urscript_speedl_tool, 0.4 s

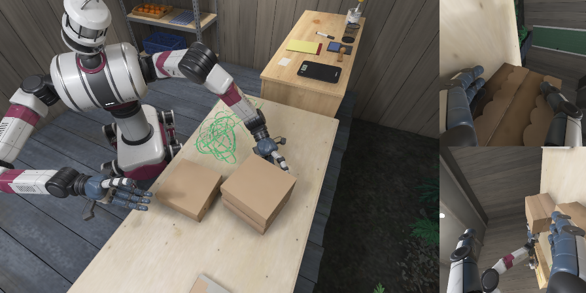R -266 577 322, 99 2 -16, 1 99 13, 126, tips 0 -75 145, 23 74 147, 0 74 147, -23 74 147. L 187 738 471, 34 47 -81, 26 -88 -40, 99, tips 0 59 145, 23 -58 147, 0 -58 147, -23 -58 147. Camera 806, -4 76 64, 100 5 0

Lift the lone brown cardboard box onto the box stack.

speedl(in_tool([-0.017, 0.018, 0.013, 0.07, -0.01, -0.12]), a=5) # right
rq_move(0) # right
set_thumb([0.000, 0.000, 0.000]) # right
set_index([0.000, 0.000, 0.000]) # right
set_middle([0.000, 0.000, 0.000]) # right
set_ring([0.000, 0.000, 0.000]) # right
speedl(in_tool([0.049, 0.061, -0.059, 0.00, -0.02, 0.01]), a=5) # left
rq_move(0) # left
set_thumb([0.000, 0.034, 0.000]) # left
set_index([0.000, -0.034, 0.000]) # left
set_middle([0.000, -0.034, 0.000]) # left
set_ring([0.000, -0.034, 0.000]) # left
